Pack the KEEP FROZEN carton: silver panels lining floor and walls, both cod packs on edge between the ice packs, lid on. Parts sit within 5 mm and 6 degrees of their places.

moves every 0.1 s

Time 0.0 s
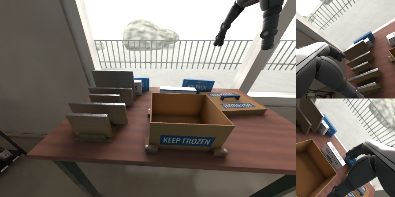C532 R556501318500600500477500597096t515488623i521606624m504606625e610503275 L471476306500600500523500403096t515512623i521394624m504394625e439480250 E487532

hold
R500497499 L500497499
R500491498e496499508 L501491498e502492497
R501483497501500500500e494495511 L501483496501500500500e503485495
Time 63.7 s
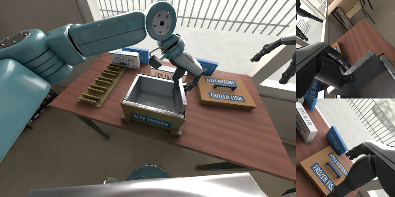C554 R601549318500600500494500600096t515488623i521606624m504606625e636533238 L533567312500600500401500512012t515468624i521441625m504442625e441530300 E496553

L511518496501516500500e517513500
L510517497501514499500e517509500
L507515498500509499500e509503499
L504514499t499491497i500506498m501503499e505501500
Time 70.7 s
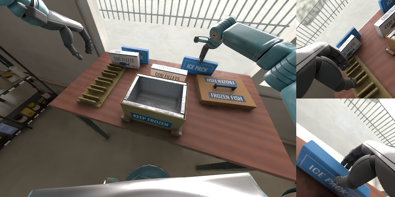C554 R584586391500600500542500591028t515523625i521566626m504567626e595538299 L439549342500600500465500406033t515477624i521430625m504429625e382514268 E496553

R500500500i500499500m500494500
Ri500500499m500494500
Rt501506499i500494498m500499499
Rt501516497i500489497m500497498
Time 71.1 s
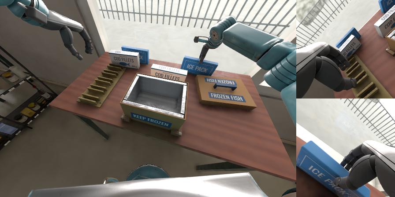C554 R584586391500600500542500591027t515521625i521564625m504564626e595538299 L439549342500600500465500406033t515477624i521430625m504429625e382514268 E496553

Rt502524494i499485496m500494497
Rt502525493i499483495m500492497
Ri499482494
hold
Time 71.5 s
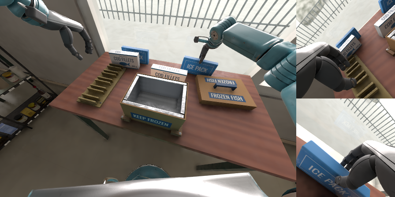C554 R584586391500600500542500591024t515524624i522563626m504564625e595538299 L439549342500600500465500406033t515477624i521430625m504429625e382514268 E496553

hold
R500487500
R499472499500499500500
R496453497
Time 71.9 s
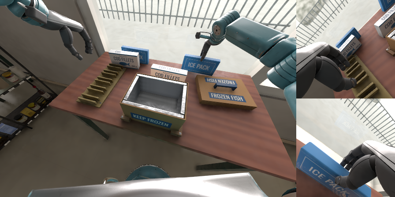C554 R584580391500600500541500591024t515524624i522563626m504564625e595536298 L439549342500600500465500406033t515477624i521430625m504429625e381514267 E496553

R493441492500498500500
R488440487500498500500e503472496
R482446481500498500500e506474493
R476455473e509480491
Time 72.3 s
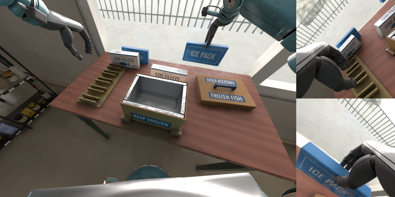C554 R578557385500600500539500592024t514524624i522563626m504564626e597526297 L439549342500600500465500406033t515477624i521430625m504429625e381514267 E496553

R470463467500499500500e509484492
R465474462500498500500e511488490
R463483459e509492492
R462491457499498500500e505493495
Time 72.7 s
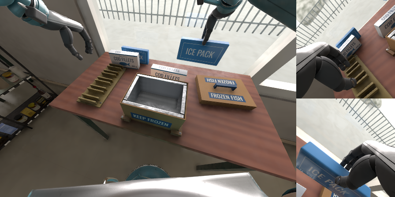C554 R564548369500600501537499593024t514524624i522563626m504564626e602521293 L439549342500600500465500406033t515477624i521430625m504429625e381514268 E496553

R461495457
R460498457499498501500
R460499457499498501500
R461498457
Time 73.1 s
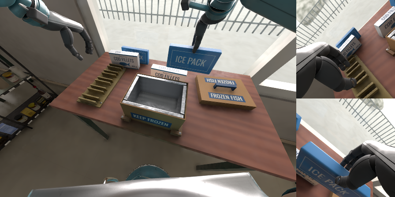C554 R547548351500600501534499594024t514524624i522563626m504564626e602519293 L439549343500600500465500406033t515477624i521430625m504429625e381514268 E496553

R460498457499499500500e486486505
R460498457499498500500e485474501 Le500501500
R460498457499498500500e482465498
R460498457499498501500e477465498
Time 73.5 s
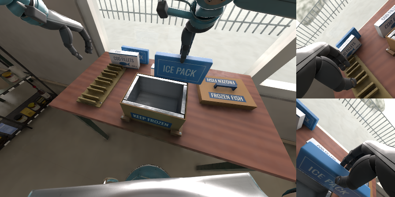C554 R531547333500600500532499595024t514524624i522563626m504564626e595510293 L439548342500600500465500406033t515477624i521430625m504429625e381514267 E496553

R460498456e472466498
R461499457500498500500e468467497
R462500459t504525493e465471497
R468499464499499500500e467479498 L500500500
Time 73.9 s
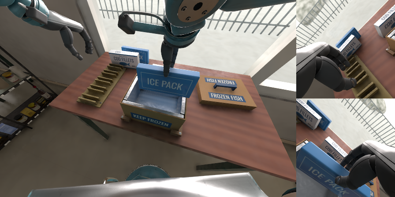C554 R515548315501600501530499596024t515524625i522563626m504564626e582496293 L439549342500600500465500406033t515477624i521430625m504429625e382514267 E496553

R474500470e473486499
R480501477
R484502483
R491501490
